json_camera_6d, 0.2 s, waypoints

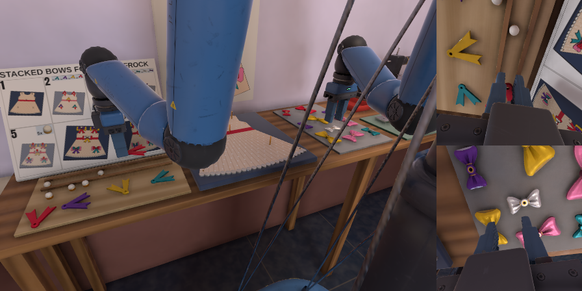R 404 -98 820, 1 86 50, 92 -20 34, 37. L -261 13 634, 1 86 51, -37 -47 80, 14. Base. Camera 389, -1 -87 -50
{"right": {"position": [0.404, -0.098, 0.820], "rotation": [-0.390, -0.461, 0.797, 0.921, -0.200, 0.335], "gripper": 0.037}, "left": {"position": [-0.261, 0.013, 0.634], "rotation": [-0.928, 0.196, -0.317, -0.372, -0.467, 0.802], "gripper": 0.014}, "base": [0.000, 0.000, 0.000]}

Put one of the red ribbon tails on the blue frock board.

{"right": {"position": [0.404, -0.098, 0.820], "rotation": [-0.390, -0.459, 0.799, 0.921, -0.200, 0.335], "gripper": 0.037}, "left": {"position": [-0.173, -0.006, 0.659], "rotation": [-1.000, 0.018, -0.003, -0.011, -0.501, 0.865], "gripper": 0.000}, "base": [0.000, 0.000, -0.001]}
